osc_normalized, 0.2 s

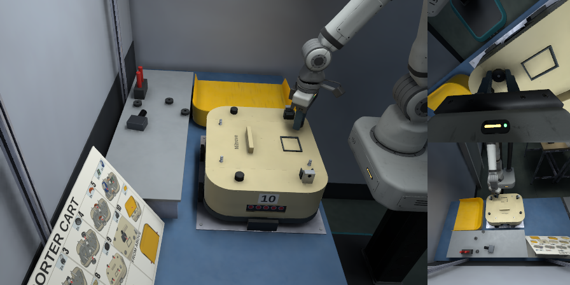R 376 -11 160, 0 0 -100, 50 87 0, 29. Base. Camera 664 857 769, -3 -78 -63, -100 -1 6

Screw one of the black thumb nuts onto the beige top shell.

[-0.001, 0.000, 0.000, 0.004, -0.008, -0.700, 1.00, 0.000, 0.000, 0.000]
